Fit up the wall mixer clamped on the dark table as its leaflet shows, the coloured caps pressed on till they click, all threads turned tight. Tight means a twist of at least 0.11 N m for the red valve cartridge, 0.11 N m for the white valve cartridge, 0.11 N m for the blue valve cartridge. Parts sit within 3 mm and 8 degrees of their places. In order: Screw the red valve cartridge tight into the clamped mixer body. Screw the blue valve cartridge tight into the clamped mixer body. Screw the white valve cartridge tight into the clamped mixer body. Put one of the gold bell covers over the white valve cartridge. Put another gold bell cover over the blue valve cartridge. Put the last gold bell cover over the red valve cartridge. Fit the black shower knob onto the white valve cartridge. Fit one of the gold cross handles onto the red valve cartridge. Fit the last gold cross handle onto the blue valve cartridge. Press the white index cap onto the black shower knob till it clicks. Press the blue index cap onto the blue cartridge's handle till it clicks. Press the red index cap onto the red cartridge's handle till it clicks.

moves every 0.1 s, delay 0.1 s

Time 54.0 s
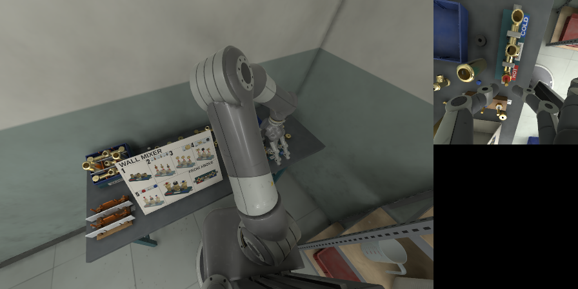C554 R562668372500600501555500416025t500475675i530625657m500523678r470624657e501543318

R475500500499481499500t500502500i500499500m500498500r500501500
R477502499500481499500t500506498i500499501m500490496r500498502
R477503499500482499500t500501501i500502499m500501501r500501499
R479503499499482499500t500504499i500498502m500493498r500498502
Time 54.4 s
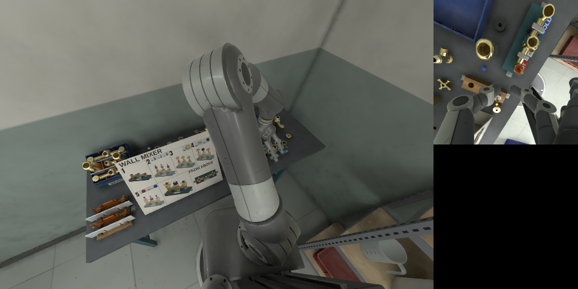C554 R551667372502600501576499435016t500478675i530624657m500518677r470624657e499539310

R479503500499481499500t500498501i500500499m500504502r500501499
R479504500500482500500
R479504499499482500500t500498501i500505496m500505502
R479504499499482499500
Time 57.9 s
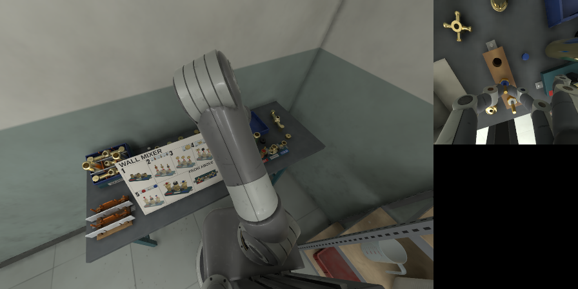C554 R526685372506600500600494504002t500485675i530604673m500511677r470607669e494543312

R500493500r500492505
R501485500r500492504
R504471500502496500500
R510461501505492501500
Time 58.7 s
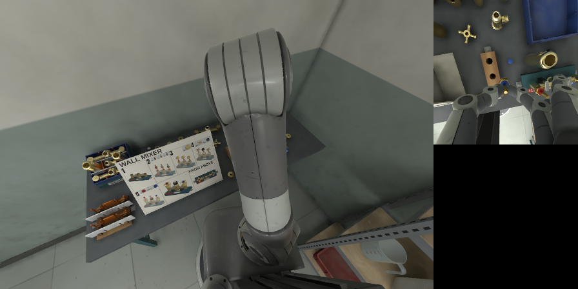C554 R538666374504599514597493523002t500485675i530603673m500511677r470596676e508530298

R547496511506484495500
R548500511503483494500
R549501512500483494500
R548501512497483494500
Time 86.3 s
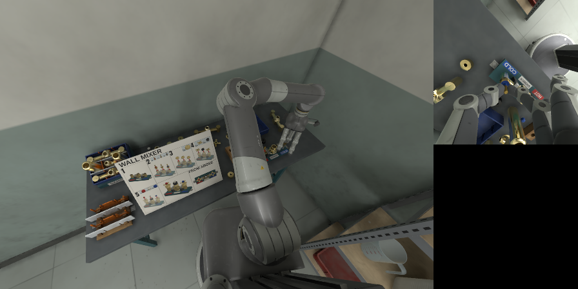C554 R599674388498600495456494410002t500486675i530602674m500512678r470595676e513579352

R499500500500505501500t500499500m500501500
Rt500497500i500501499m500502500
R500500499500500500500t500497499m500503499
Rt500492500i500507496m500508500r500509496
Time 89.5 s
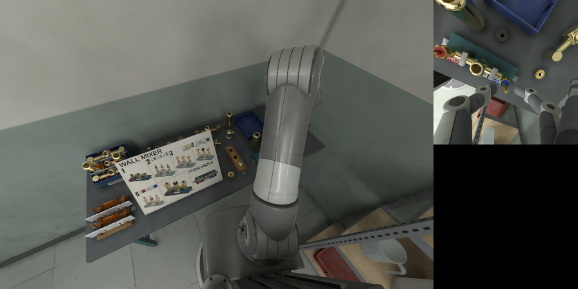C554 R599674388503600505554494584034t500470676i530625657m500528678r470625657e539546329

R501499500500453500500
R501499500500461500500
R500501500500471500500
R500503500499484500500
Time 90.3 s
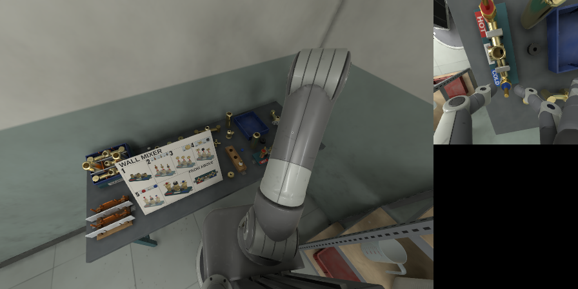C554 R599678388499600503483497598034t500470676i530625657m500528678r470625657e550546327

R500509500t500504500m500496500
R500504500m500495500
R500501499500500500500t500505500m500495500
Rt500504500m500495500
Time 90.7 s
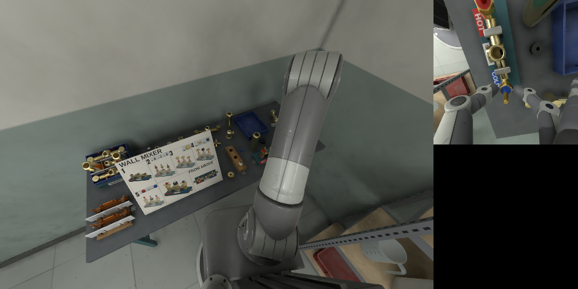C554 R599681388500600500483500599028t500473676i530625657m500524678r470625657e550548330

Rt500504500m500495500
R500500500t500504500m500500499
Rt500504500m500501499
Rt500503499i500499501m500493498r500499501
Rt500510496i500495504m500480493r500494505
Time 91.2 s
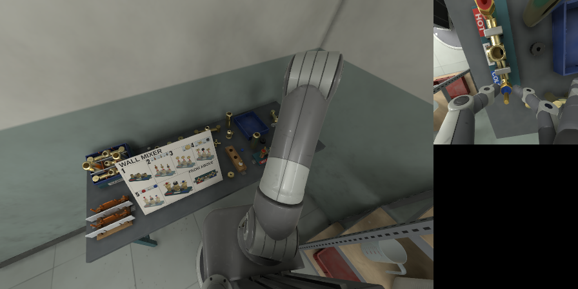C554 R599682388500600500483500599022t500478676i530625657m500523678r470625657e550548330

Rt500517493i500493506m500469488r500493506
R500500500t500519492i500493506m500468486r500492506
Ri500492506r500492506
Rt500519492i500492506r500492506
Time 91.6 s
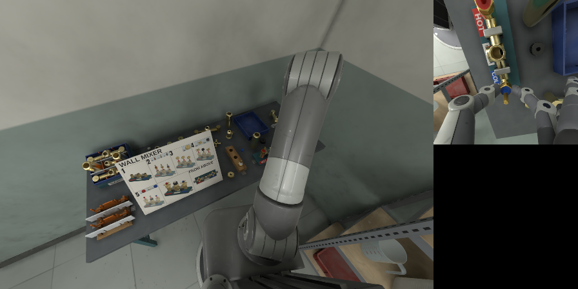C554 R599682388500600500483500599018t500479675i530618663m500520677r470617663e550549330

Ri500492506r500492505
Ri500492505r500492505
R500500500500504500500i500493505r500492505
R500500500500510500500i500495503r500492505
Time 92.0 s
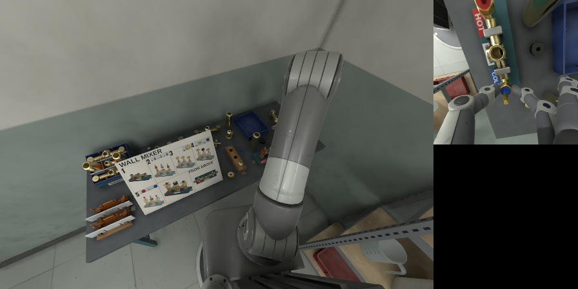C554 R599682388500600501484499599018t500479675i530607670m500520677r470607670e550549330

R500500500500514500500i500496502r500492504
R500500499499516500500i500500499r500493503
R500500499499517500500i500498501r500495502
R500500500500517500500i500496502r500496502
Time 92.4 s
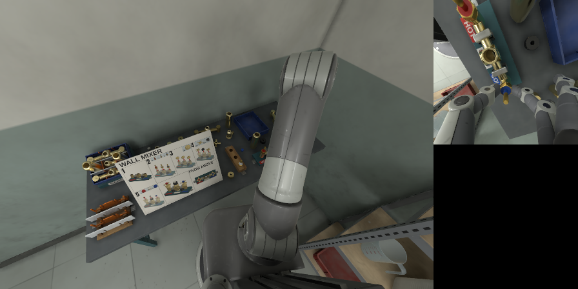C554 R599682388500600500506500600018t500479675i530604672m500520677r470597675e548549331

R500500500500516500500
R500500500500516500500
R500500500500517500500i500497501
R500500499500517500500e491503505
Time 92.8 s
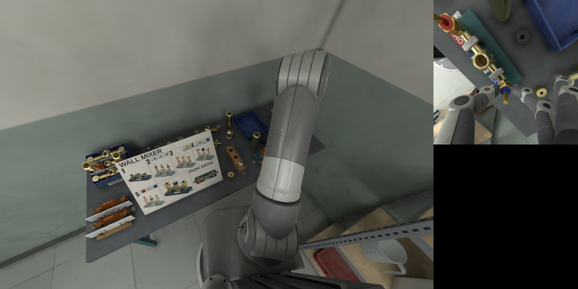C554 R599682388500600500530500595018t500479675i530600674m500520677r470594676e546550332

R500500500500517500500i500497501
R500500500500517500500i500497501
R499500500500514500500
R500500500500495500500
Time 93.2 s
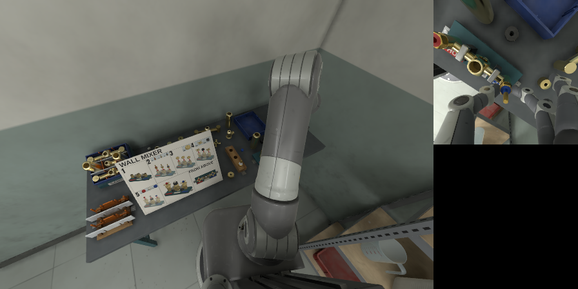C554 R599682388500600501551499586019t500478675i530595676m500521678r470594677e543551334

hold
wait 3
R499499500t500512495m500480492
R499498500t500502499m500496499
Rt500499500m500501500
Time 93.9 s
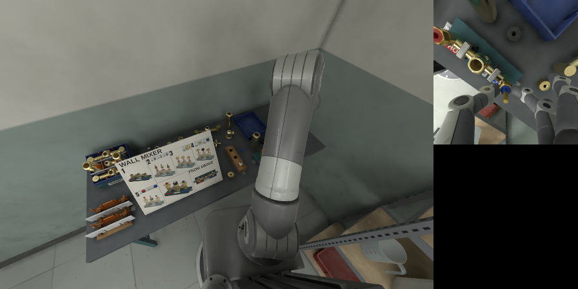C554 R599682388500600501545499590020t500477675i530595676m500521678r470594677e544551334

R499498500t500498500m500502500
Rt500497500m500503500
Rt500495500i500505497m500505500r500506497
Rt500494500i500516492r500516491
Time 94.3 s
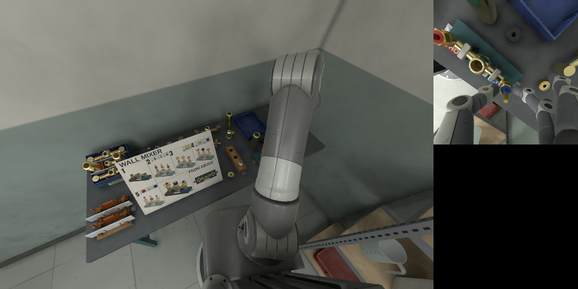C554 R599681388500600501545499589026t500474676i530595676m500524678r470594676e544550333

Rt500497500i500517491r500520489
R501499500i500519488r500520488
R500493500i500514489r500514490
R500485500t500504500i500512490m500494499r500509492
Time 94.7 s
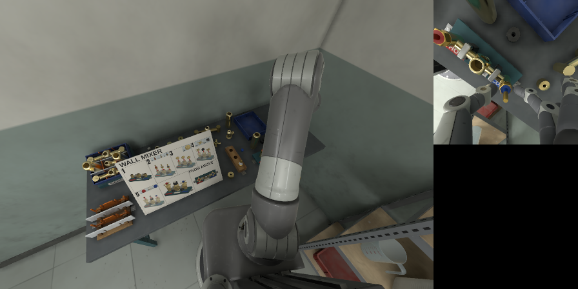C554 R599681388500600501545500589034t500471676i530616664m500528679r470618663e544550333

R499472499t500505500i500507494
R496461498502500499500t500505500m500494500
R480463491505500497500t500502500m500499500
R464473482508499496500t500505499i500498502m500492498r500504497
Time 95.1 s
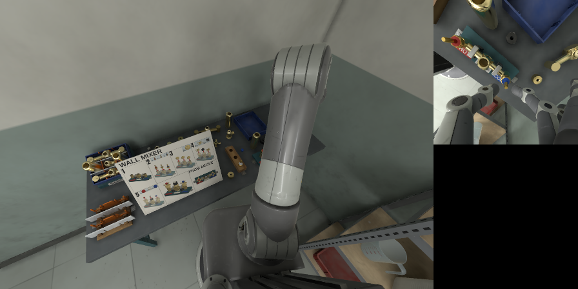C554 R597667387501600503545496589024t500475676i530625657m500522678r470620661e541544327

R454486478510498496500t500502500i500500501m500498500r500505496
R450496477510498496500t500506498i500498502m500491497r500503497
R450502477507498498500t500499500i500500499m500501500r500502498
R450504478504497500500t500500501m500503501r500503497
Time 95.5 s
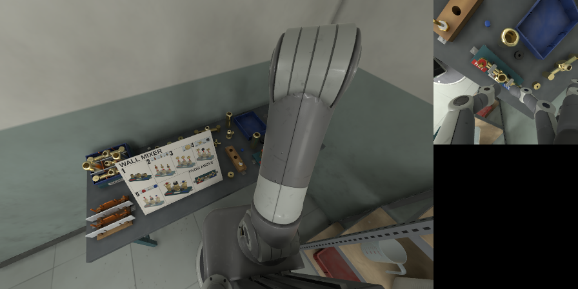C554 R577662379507598518542480589014t500479675i530623659m500516676r470622660e532530306

R450505479500497501500i500504496
R451505479496498502500i500505496m500502501
R451506479493498503500
R451508479491498503500
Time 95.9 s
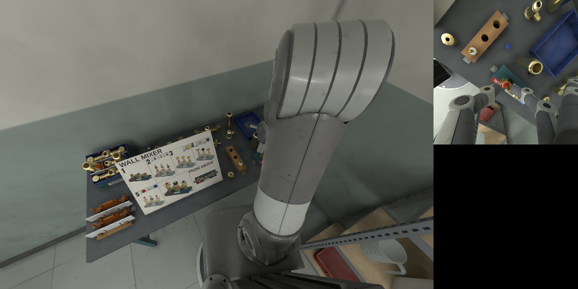C554 R554664369505598518539482590018t500478676i530623659m500520678r470622659e528526293

R454513481491498502500i500501499
R458517482493498502500
R469520487495499501500e484505511
R482521492498499500500e485507514
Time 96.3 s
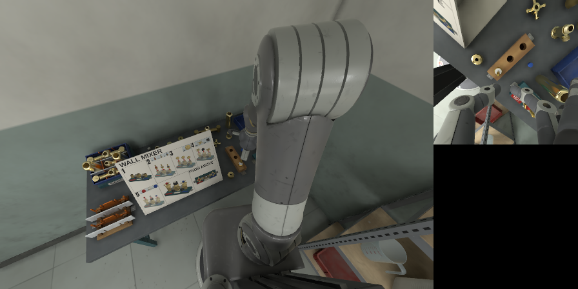C554 R535671361502600507537493593018t500478676i530625657m500520678r470622659e523526293

R492518496e491506513
R498512499e496504510
R500505500500500501500
R501502500
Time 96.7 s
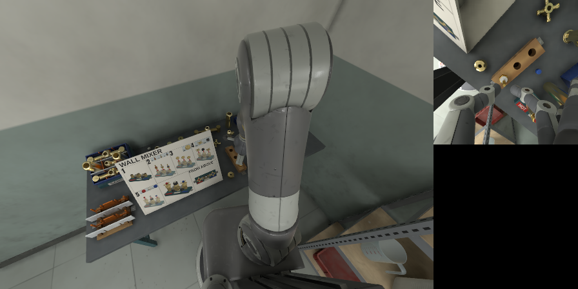C554 R531677360503600505536494593018t500478676i530625657m500520678r470622659e518528298

hold
hold
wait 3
R500503500
R500507499500499500500
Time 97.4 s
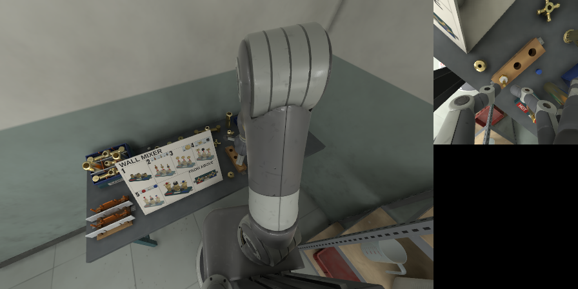C554 R532678360502600505536494593018t500478676i530625657m500520678r470622659e518529299

R501512498
R501515498500499500500t500505500m500496500r500502498
R501514499t500506500m500495500
R501510500t500506500m500495500
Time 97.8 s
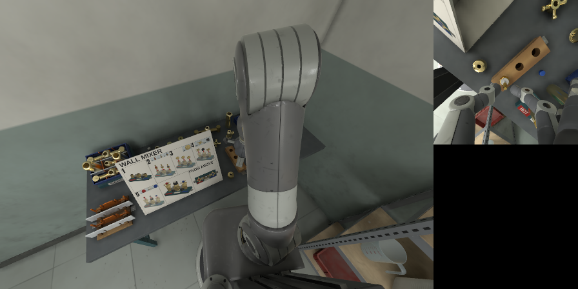C554 R532683359502600505535494593017t500479676i530625657m500519678r470622659e517530303

R500506500t500504500m500495500r500503497
Rt500505498i500498501m500493497r500502498
R500501500t500510495i500495504m500485493r500499501
Rt500515493i500493506m500478489r500496504
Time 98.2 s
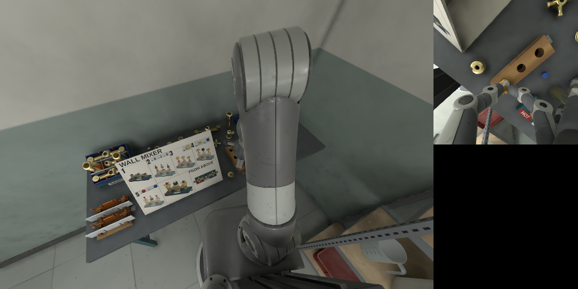C554 R532686359502600505535494594006t500484676i530624658m500514678r470621661e517532306

Rt500517492i500492506m500475488r500493505
Ri500492506m500475487r500492506
Rt500517492i500492506r500492506
Ri500492505r500492505
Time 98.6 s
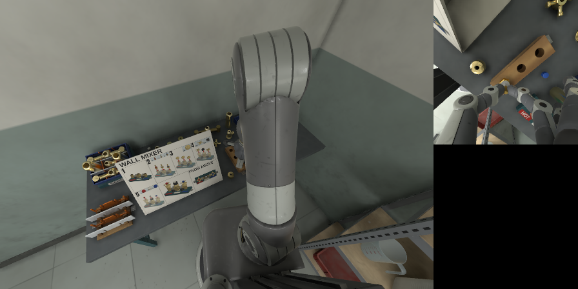C554 R532686359502600505535494594003t500486675i530615665m500512677r470614666e517532307

Ri500492505
Ri500492505r500497502
R500498500i500492505r500495503
R500494500i500492504
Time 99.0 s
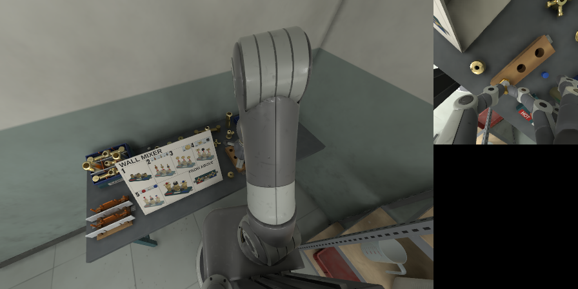C554 R532686359502600505535494594003t500486675i530605671m500512677r470606671e517532306

R501487500r500497501
R505476500500497500500i500496502r500498501
R510468500500494500500i500497501r500498501
R525469501501490500500i500497501r500496502
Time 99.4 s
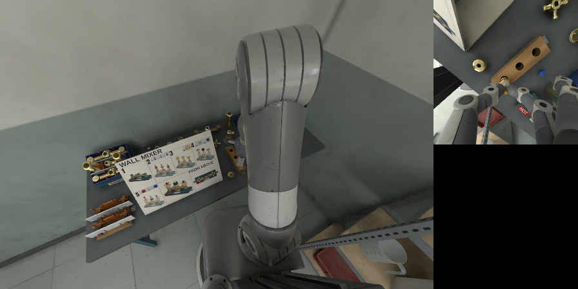C554 R533680359502600506533494594003t500486675i530597675m500512677r470601674e519529301

R539476502501487500500
R546484502500485499500
R548490503501483498500
R548493505501483498500
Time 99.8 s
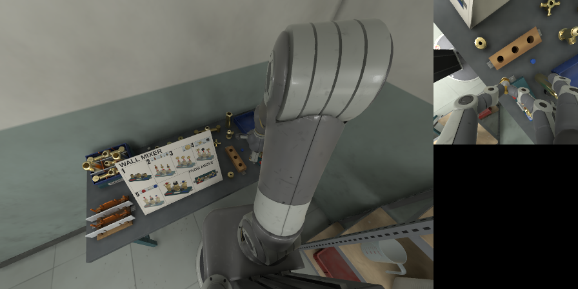C554 R547669360501600507515493599002t500486675i530594676m500512677r470598675e527525292

R547494508501483498500
R545495515500483498500
R541495523500483499500
R532496531499485500500
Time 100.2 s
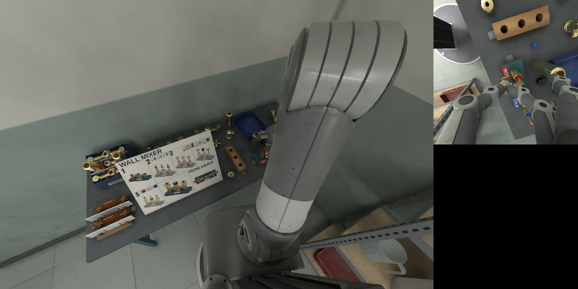C554 R568666363501600509488491599002t500486675i530594676m500512677r470598675e533527297

R523497535498488500500
R515498530498491500500
R509499522499494500500e502511520
R505501513500497500500
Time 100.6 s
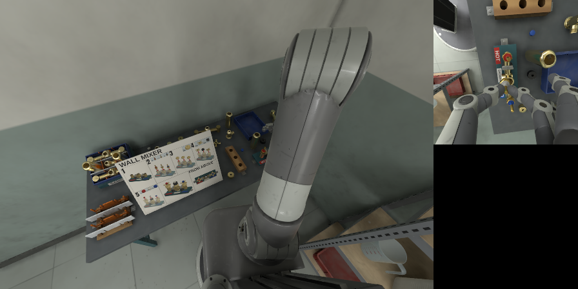C554 R580665376498600506470494595002t500486675i530594676m500512677r470598675e538532309

R502504506
R501503502
R500501501
R500500500
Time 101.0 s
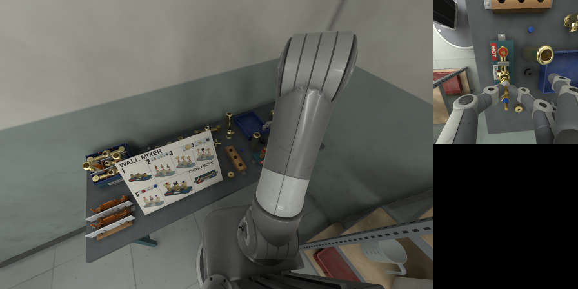C554 R581666380498600505467494594002t500486675i530594676m500512677r470598675e538535314

hold
hold
hold
R500502499500499500500
R500504499
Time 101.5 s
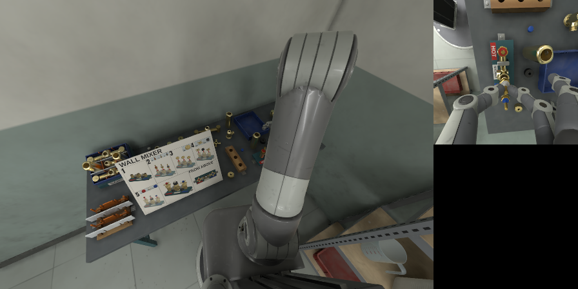C554 R581666380498600506467494594002t500486675i530594676m500512677r470598675e538535314

R501505500
R500505500
R500505500
R500505499
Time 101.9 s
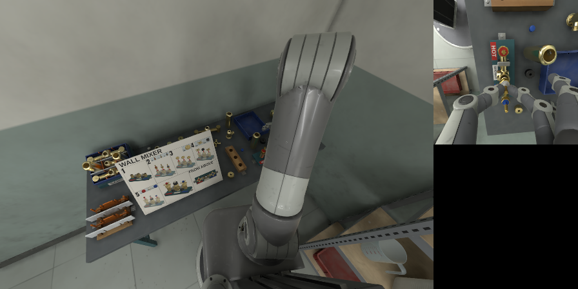C554 R581668380498600505466494594002t500486675i530594676m500512677r470598675e539535315

R500505500
R500505500
R500505500
R500505499
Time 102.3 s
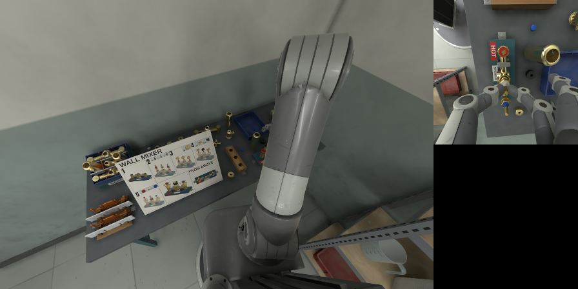C554 R582671380498600505466494594002t500486675i530594676m500512677r470598675e539536316

R500504499
R501504500
hold
R500500500
hold
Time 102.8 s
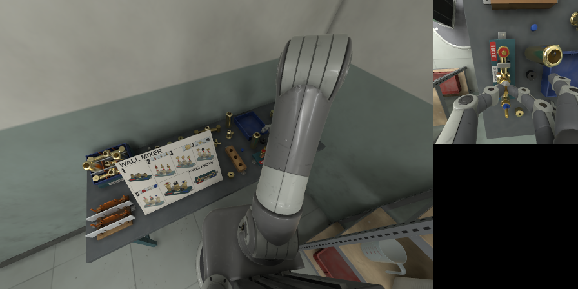C554 R581672380498600506466494594002t500487675i530594676m500512676r470598675e539537317

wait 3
R501500500
hold
hold
R501499500500504500500
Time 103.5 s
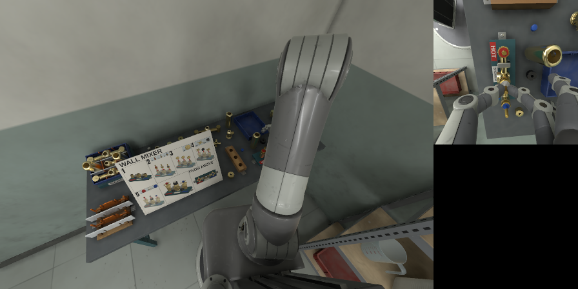C554 R581672380498600506466494594002t500487675i530594676m500512677r470598675e539537317

R500499500500515500500
R500500500500528500500
R500500500500540500500
R500500500500549500500
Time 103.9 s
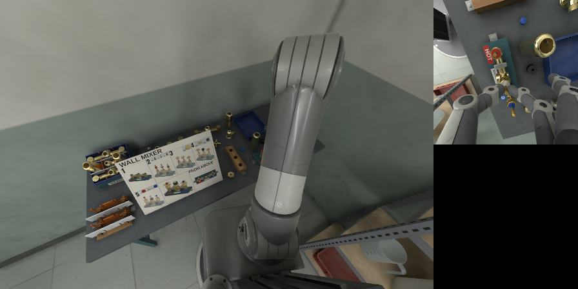C554 R581672380500600506497494600002t500487675i530594676m500512677r470598675e537537317

R500500500500552500500
R500500500500552500500e474509511
R500500500500552500500
R500500499500552500500
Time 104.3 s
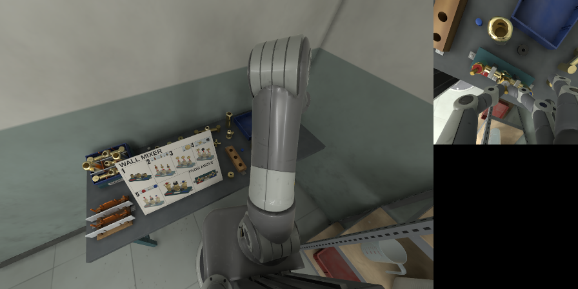C554 R581672380504600505569494572002t500486675i530594676m500512677r470598675e527539321

R500500499500552500500
R500500499499552500500
R500500499499552500500e472522518
R500500499500552500500
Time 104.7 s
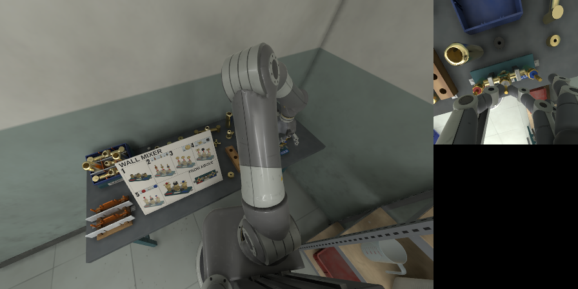C554 R581672380506600500600494500002t500486675i530594676m500512677r470598675e516546327

R500500499500552500500
R500500499500552500500
R500500499500552500500
R500500499500552501500
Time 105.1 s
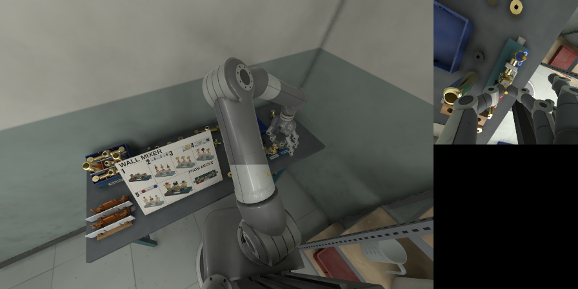C554 R581672381505600496570494428002t500486675i530594676m500512677r470598675e505556335

R500500499499552501500
R500500499499549500500
R499500499500539500500e490524511
R499500499500528500500t500511496m500483493r500499500
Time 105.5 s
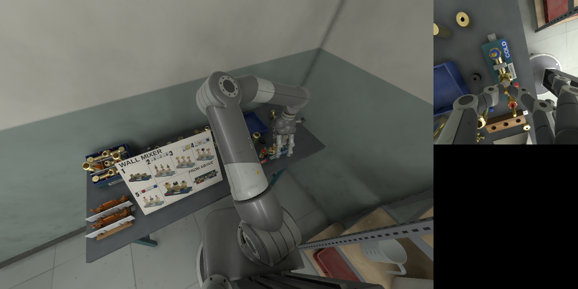C554 R582672381500600494501494400002t500486675i530594676m500512677r470598675e499568341

R499500499500517500500t500503499m500496499r500499500
R499500499500508501500t500499500m500501500r500501500
Rt500498500m500502500r500501500
Rt500498499m500502499
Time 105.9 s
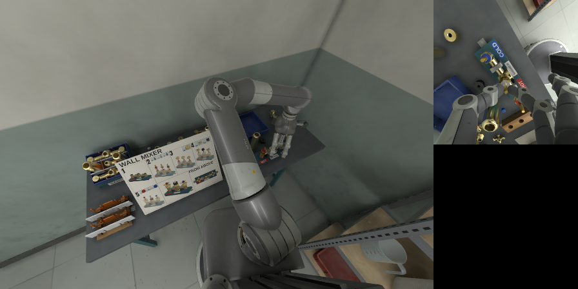C554 R582672381499600494478494403006t500484676i530594676m500514677r470598675e497573344

hold
hold
R501499500496500500500
R501498501492500501500
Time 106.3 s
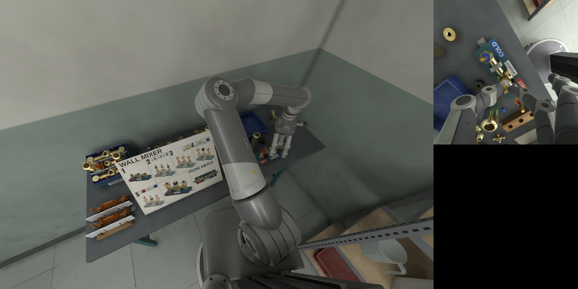C554 R581672380498600493479493403009t500482675i530594676m500515676r470598675e498573344

R500498502492500502500
R500498501493498502500
R500499500496488501500t500499501i500513494m500501501r500511494
R500500501499475500500i500515492r500514491
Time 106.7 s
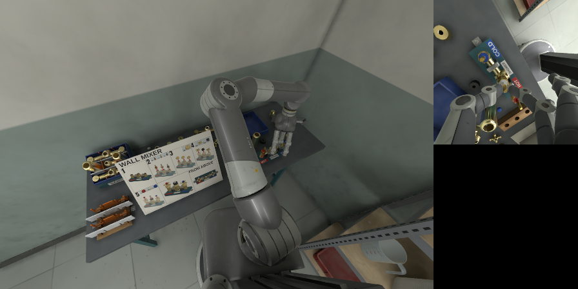C554 R581671381496598482482482403009t500482675i530595676m500515676r470598675e501575346

R499500500500462500500t500499501i500514492m500501501r500512492
R498500499500453500500t500499500i500513491m500501500r500512492
R498499500500449500500t500499500i500513491m500501500r500511492
R498499499500448499500i500511492r500509493
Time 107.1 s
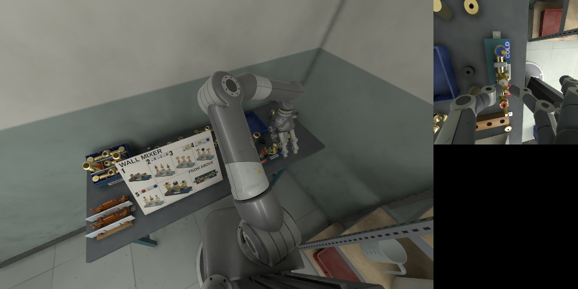C554 R581671381507598483542481411012t500481676i530614665m500517677r470616664e501568342

R499499499501449499500i500507494m500501501r500505495
R499500498501449500500i500504496r500505496
R499500498500449500500t500499500
R500499498500449500500i500502498r500505496
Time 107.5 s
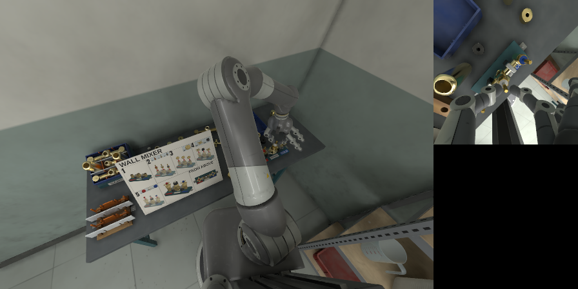C554 R581671380517598494593482468014t500480676i530623658m500518678r470620662e503554332

R500499498500449500500r500505496
R500500498500449500500r500503497
R501500498501451500500
R501499499501453500500r500502498
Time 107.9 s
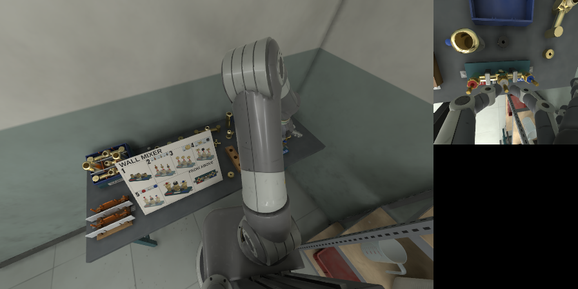C554 R581671380517598508588481544015t500480676i530624657m500518678r470623659e515541321

R501499499500455500500
R501499499500457500500
R502500499500458501500
R502500499500458501500
